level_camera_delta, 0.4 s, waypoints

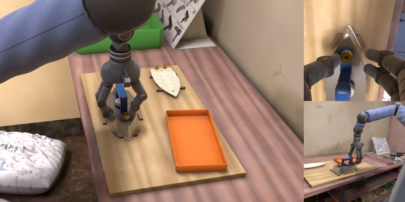R -69 741 1111, 0 100 1, -97 0 -24, 40, tips 0 -34 177, 15 28 178, -15 28 178. Base. Camera 830, 2 53 85, 100 -3 0

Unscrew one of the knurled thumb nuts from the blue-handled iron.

R515500490500500500493t500506499i500500500m500500500
